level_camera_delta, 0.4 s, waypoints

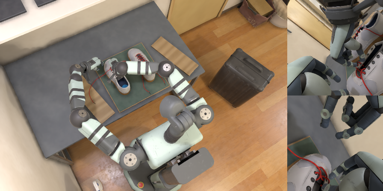R -95 1383 690, 11 98 15, -55 -7 83, 5, tips 13 26 104, 13 51 105, 5 37 62, -8 34 55. L -177 1342 673, 22 95 20, -63 30 -72, 9, tips 13 -24 104, 13 -55 105, 6 -37 62, -8 -34 55. Base. Camera 2260, 6 94 35, 100 -6 0

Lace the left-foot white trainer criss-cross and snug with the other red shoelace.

R497515497517493473496t500505499i500494499m500499497r500500497 L499500500500500500501t500500500i500500500m500500500r500500500
